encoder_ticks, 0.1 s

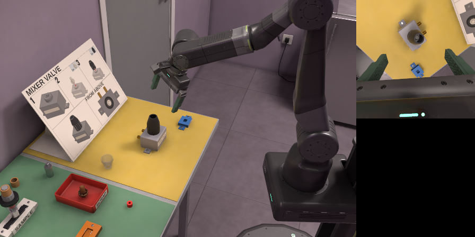R joints 9 22 90 -4 50 131, 543 -157 222, 29 -10 -95, 63 -73 27, 110. Torso joints 481. Camera 495 892 965, 0 -78 -62, -100 -2 2
2155,2303,3073,2006,2613,3536,110,481

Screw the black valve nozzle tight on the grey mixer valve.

done
